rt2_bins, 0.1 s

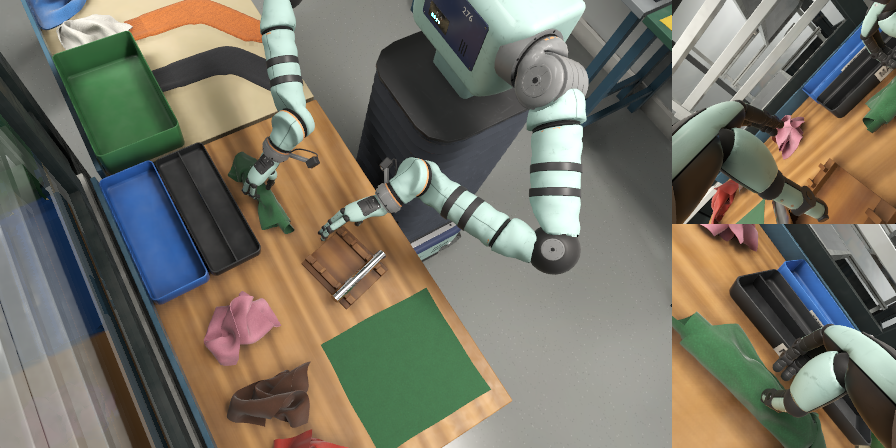R 545 19 846, 0 0 -100, 99 14 0, 21, tips 13 23 104, 18 56 105, 3 56 105. L 448 213 917, 39 -2 -92, -92 1 -39, 81, tips 14 11 103, 18 -89 104, 4 -90 106. Base. Camera 751 552 1938, -27 -31 -91, -87 49 8

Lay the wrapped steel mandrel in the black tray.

0 128 127 131 128 128 128 169 128 127 128 128 128 128 128 128 128 131 124 128 127 131 126 0 128 128 128 128 128 128 128 128 128 128 128 128
